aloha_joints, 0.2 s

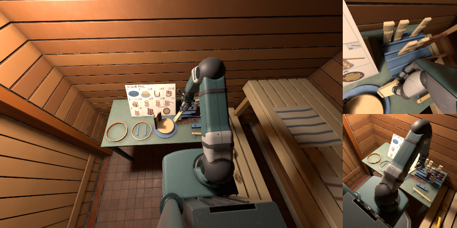R joints -1 51 103 26 64, 539 45 940, -26 54 -80, 36 -71 -60, 7, tips 16 35 124, 23 58 125, 6 57 125. Torso joints 807. Base. Head -4 58. Camera 9 168 1744, 53 -4 -85, -7 -100 0
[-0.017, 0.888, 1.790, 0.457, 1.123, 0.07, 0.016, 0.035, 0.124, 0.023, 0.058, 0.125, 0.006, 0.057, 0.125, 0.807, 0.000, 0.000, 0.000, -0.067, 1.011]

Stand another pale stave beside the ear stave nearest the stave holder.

[-0.004, 0.886, 1.784, 0.465, 1.121, 0.00, 0.016, 0.047, 0.120, 0.022, 0.052, 0.123, 0.006, 0.051, 0.123, 0.807, 0.000, 0.000, 0.000, -0.068, 1.011]
